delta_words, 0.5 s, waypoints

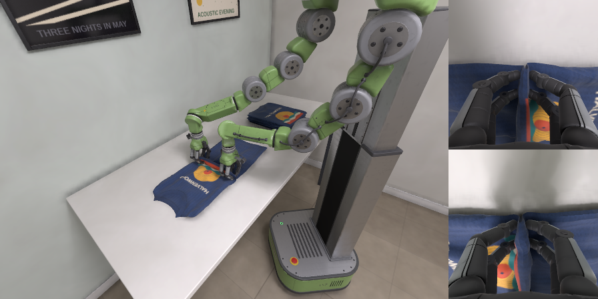R -178 676 894, 0 100 0, 66 0 75, 11, tips 18 -15 144, 18 11 143, -18 13 144, -18 -13 144. L -21 676 757, 0 100 0, -66 0 -75, 11, tips 19 15 144, 18 -11 143, -18 -13 144, -18 13 144. Base. Camera 694, -5 57 82, 100 8 0

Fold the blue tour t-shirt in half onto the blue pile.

R down 1 tipaway 0 open 24t500492504i500513504m500511503r500488503 L right 0 open 22t500508503i500488503m500489504r500511503 B500500500
